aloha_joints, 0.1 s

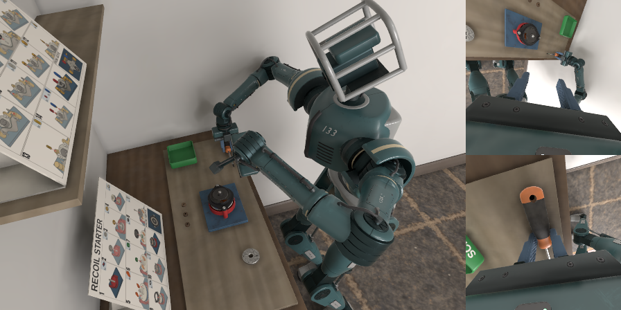R joints 33 81 -52 111 -105 76 -61, 359 -410 24, 1 -1 -100, -100 0 -1, 27. L joints 120 47 -94 110 134 -64 61, 391 54 370, 0 -65 -76, 0 -76 65, 55. Torso joints 402. Base. Camera 523 754 1030, -12 -74 -67, -97 24 -10
[2.088, 0.828, -1.636, 1.913, 2.336, -1.120, 1.066, 0.50, 0.582, 1.415, -0.910, 1.944, -1.826, 1.320, -1.061, 0.25, 0.402, 0.000, 0.000, 0.000]

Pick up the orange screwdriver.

[2.088, 0.828, -1.636, 1.913, 2.336, -1.120, 1.066, 0.50, 0.581, 1.415, -0.910, 1.944, -1.826, 1.319, -1.060, 0.00, 0.402, 0.000, 0.000, 0.000]
